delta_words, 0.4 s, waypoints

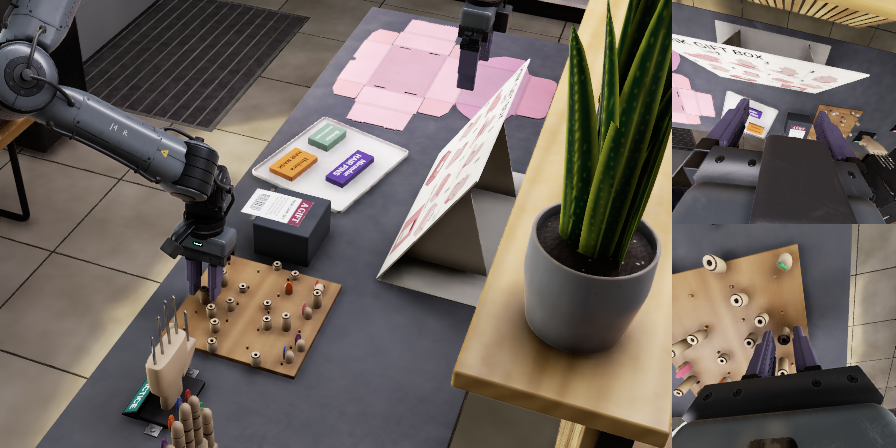R -191 1123 1194, -4 99 -11, -94 0 34, 27. L 253 787 1385, 0 100 0, -35 0 -94, 94. Base. Camera 1163, 2 63 77, 100 -3 0

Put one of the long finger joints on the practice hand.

R up 1 close 27 B500500500
